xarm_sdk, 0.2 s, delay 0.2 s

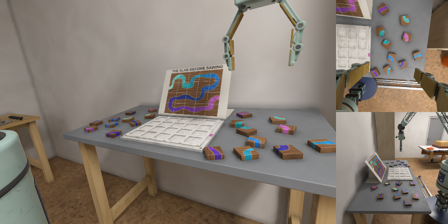R 608 -452 1082, 0 0 -100, -6 -100 0, 144. Base. Camera 20 -489 1102, 82 52 -25, 51 -86 -11
arm.set_servo_cartesian([607.8, -452.2, 1081.7, -180.0, 0.1, -3.5])
arm.set_gripper_position(694)
base.move(0.0, 0.0, 0.0)

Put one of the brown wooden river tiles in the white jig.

arm.set_servo_cartesian([599.0, -468.6, 1061.7, -179.9, 0.0, -17.7])
arm.set_gripper_position(545)
